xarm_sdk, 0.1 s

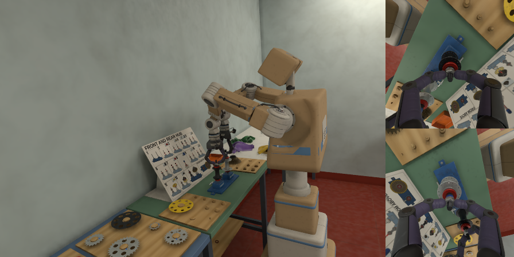R 402 -57 970, 0 0 -100, -89 45 0, 13, tips 0 -15 130, 0 15 131. L 404 73 949, 1 -1 -100, 79 62 0, 13, tips 0 16 130, 0 -14 131. Base. Camera -198 1174 1426, 54 -81 -20, -84 -53 -11
right.set_servo_cartesian([402.5, -57.5, 969.5, -179.9, 0.3, -116.6])
right.set_gripper_position(90)
right.move_thumb(0.0, -15.2, 129.7)
right.move_index(0.0, 14.8, 131.0)
left.set_servo_cartesian([404.1, 72.8, 949.1, 179.8, 0.5, 128.0])
left.set_gripper_position(86)
left.move_thumb(0.0, 15.5, 129.5)
left.move_index(0.0, -13.9, 130.6)
base.move(0.0, 0.0, 0.0)

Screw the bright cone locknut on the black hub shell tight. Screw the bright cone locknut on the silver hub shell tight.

right.set_servo_cartesian([402.8, -56.7, 970.2, -180.0, 0.3, -129.1])
right.set_gripper_position(0)
right.move_thumb(0.0, -1.5, 120.7)
right.move_index(0.0, -9.0, 114.9)
left.set_servo_cartesian([404.4, 72.6, 948.9, 179.8, 0.3, 116.1])
left.set_gripper_position(0)
left.move_thumb(0.0, 5.0, 123.0)
left.move_index(0.0, 4.1, 119.6)
